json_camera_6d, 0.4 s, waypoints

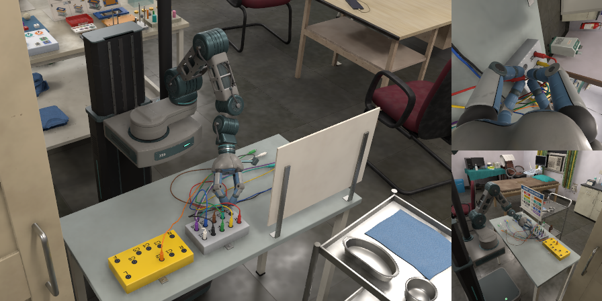R 10 169 1813, 4 97 -23, -64 -15 -75, 15, tips 0 -20 157, 14 0 155, 0 14 155, -18 0 157. Base. Camera 1289, 5 -80 -60
{"arm": {"position": [0.010, 0.169, 1.813], "rotation": [0.769, -0.172, -0.616, -0.639, -0.150, -0.755], "gripper": 0.015, "thumb": [0.000, -0.020, 0.157], "index": [0.014, 0.000, 0.155], "middle": [0.000, 0.014, 0.155], "ring": [-0.018, 0.000, 0.157]}, "base": [0.000, 0.000, 0.000]}

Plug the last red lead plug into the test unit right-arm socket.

{"arm": {"position": [0.014, 0.178, 1.798], "rotation": [0.765, -0.169, -0.621, -0.643, -0.154, -0.750], "gripper": 0.014, "thumb": [0.000, -0.017, 0.156], "index": [0.015, 0.000, 0.155], "middle": [0.000, 0.015, 0.156], "ring": [-0.014, 0.000, 0.155]}, "base": [0.000, 0.000, 0.001]}
